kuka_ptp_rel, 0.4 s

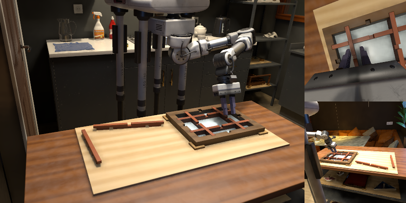R joints -61 105 88 135 102 68 -65, 669 -69 72, 43 -12 -90, -26 -97 0, 28. Torso joints 607. Base. Camera 1288 -921 544, -74 53 -40, 57 82 3

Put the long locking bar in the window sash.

PTP_REL {A1 8.85, A2 -0.53, A3 -2.49, A4 2.05, A5 -4.37, A6 -2.31, A7 11.20}
GRIP(31.2)
